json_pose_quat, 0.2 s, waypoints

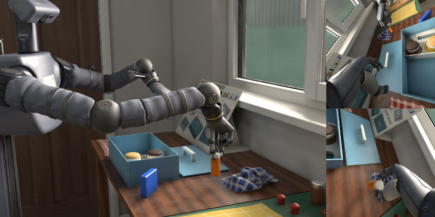R 696 -132 109, 0 -17 -99, 39 91 -16, 24, tips 15 26 124, 24 66 126, 6 65 125, -10 41 57, -22 41 52. L 500 220 168, 0 0 -100, -82 57 0, 53, tips 15 -13 124, 24 -80 125, 6 -81 126, -10 -40 66, -21 -39 60. Base. Camera 614 -1390 508, -7 98 -19, 100 6 -3
{"right": {"position": [0.696, -0.132, 0.109], "rotation": [0.017, 0.200, 0.976, -0.085], "gripper": 0.024, "thumb": [0.015, 0.026, 0.124], "index": [0.024, 0.066, 0.126], "middle": [0.006, 0.065, 0.125], "ring": [-0.010, 0.041, 0.057], "little": [-0.022, 0.041, 0.052]}, "left": {"position": [0.500, 0.220, 0.168], "rotation": [0.001, -0.461, 0.887, 0.000], "gripper": 0.053, "thumb": [0.015, -0.013, 0.124], "index": [0.024, -0.080, 0.125], "middle": [0.006, -0.081, 0.126], "ring": [-0.010, -0.040, 0.066], "little": [-0.021, -0.039, 0.060]}, "base": [0.000, 0.000, 0.000]}

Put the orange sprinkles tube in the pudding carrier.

{"right": {"position": [0.691, -0.121, 0.154], "rotation": [0.018, 0.191, 0.978, -0.085], "gripper": 0.010, "thumb": [0.016, 0.038, 0.122], "index": [0.023, 0.059, 0.124], "middle": [0.006, 0.059, 0.123], "little": [-0.022, 0.042, 0.051]}, "left": {"index": [0.024, -0.081, 0.125], "ring": [-0.010, -0.040, 0.065]}}
